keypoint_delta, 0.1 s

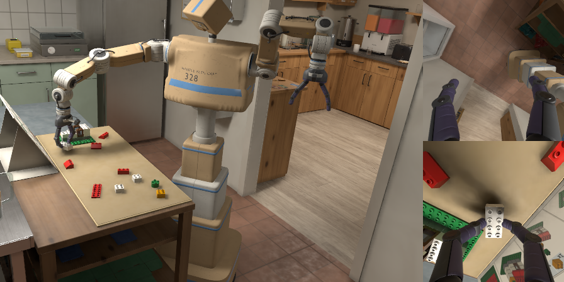R -604 783 1700, -1 100 0, -44 0 -90, 24, tips 0 -20 145, 0 21 146. L 433 448 1535, 0 100 0, -96 0 28, 126, tips 0 75 146, 0 -74 147. Base. Camera 831, 3 38 92, 100 -9 0

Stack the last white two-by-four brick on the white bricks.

R496474534498500486504500516t500530485i500456473 L500500500500500500500500500 B500500500
